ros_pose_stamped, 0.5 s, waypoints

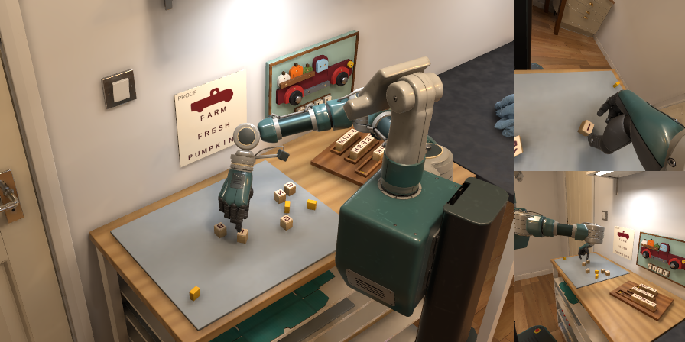R 499 -84 75, 0 0 -100, -38 93 0, 23, tips 15 20 124, 15 73 125, 6 43 74, -10 40 66, -21 39 59. Base. Camera -325 937 1220, 48 -64 -60, -80 -61 0
pose: {position: {x: 0.4985, y: -0.0841, z: 0.0751}, orientation: {x: 0.191, y: -0.982, z: 0.002, w: 0.001}}
gripper: {position: 0.0227}
thumb: {thumb_x: 0.0150, thumb_y: 0.0204, thumb_z: 0.1242}
index: {index_x: 0.0153, index_y: 0.0731, index_z: 0.1253}
middle: {middle_x: 0.0061, middle_y: 0.0432, middle_z: 0.0739}
ring: {ring_x: -0.0095, ring_y: 0.0399, ring_z: 0.0658}
little: {little_x: -0.0212, little_y: 0.0386, little_z: 0.0592}
base: {forward: 0.0000, left: 0.0000, turn_left: 0.000}

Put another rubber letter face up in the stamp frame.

pose: {position: {x: 0.4969, y: -0.0857, z: 0.0468}, orientation: {x: 0.190, y: -0.982, z: 0.001, w: -0.001}}
gripper: {position: 0.0222}
thumb: {thumb_x: 0.0150, thumb_y: 0.0215, thumb_z: 0.1242}
index: {index_x: 0.0153, index_y: 0.0721, index_z: 0.1252}
middle: {middle_x: 0.0060, middle_y: 0.0434, middle_z: 0.0741}
ring: {ring_x: -0.0096, ring_y: 0.0398, ring_z: 0.0658}
little: {little_x: -0.0206, little_y: 0.0387, little_z: 0.0589}
base: {forward: 0.0001, left: 0.0000, turn_left: 0.000}
